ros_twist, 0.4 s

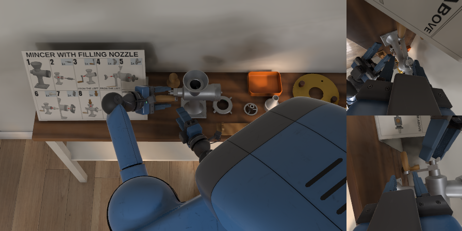R 512 34 64, 93 24 -26, 29 -6 96, 45. L 562 77 140, 20 -83 -52, 80 -17 58, 50. Base. Camera -56 197 1424, 39 -9 -92, -21 -98 1

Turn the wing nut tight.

right_twist: {linear: {x: 0.000, y: 0.000, z: 0.000}, angular: {x: 0.00, y: 0.00, z: 0.00}}
right_gripper: {position: 0.045}
left_twist: {linear: {x: -0.054, y: 0.011, z: -0.032}, angular: {x: 0.00, y: 0.00, z: 0.00}}
left_gripper: {position: 0.050}
cmd_vel: {linear: {x: -0.001, y: 0.000}, angular: {z: 0.000}}
